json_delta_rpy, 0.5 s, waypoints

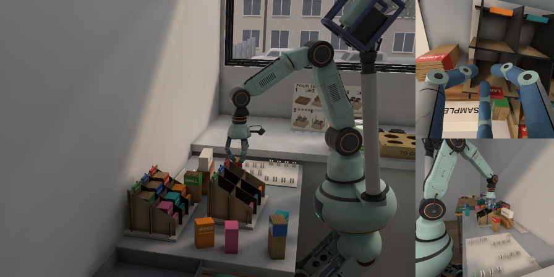R 400 84 178, -2 2 -100, 59 81 0, 23, tips 0 -20 146, 17 10 147, -16 9 147. Base. Camera 451 1712 750, 4 -96 -29, -100 -5 1

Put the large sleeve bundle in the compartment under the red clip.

{"arm": {"position": {"x": 20.7, "y": -81.0, "z": 14.2}, "rotation": {"roll": -1.9, "pitch": 0.1, "yaw": -39.2}, "index": {"index_x": -0.4, "index_y": 0.3, "index_z": -0.9}, "middle": {"middle_x": 0.3, "middle_y": 0.5, "middle_z": -0.5}}}
